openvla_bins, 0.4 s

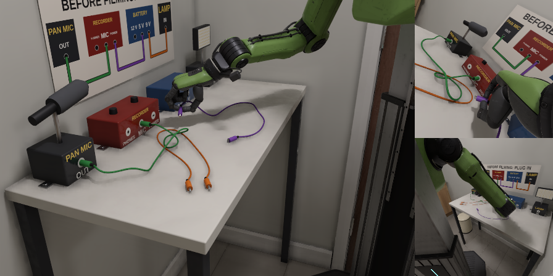R -77 -73 1069, -27 85 45, -96 -18 -23, 0, tips 19 38 106, 18 59 107, 7 45 63, -10 43 56. Base. Camera 419, -2 -91 -41

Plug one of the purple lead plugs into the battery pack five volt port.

132 120 146 191 55 111 1 127 125 130 128 131 130 128 128 128 128 128 128 128 128 128
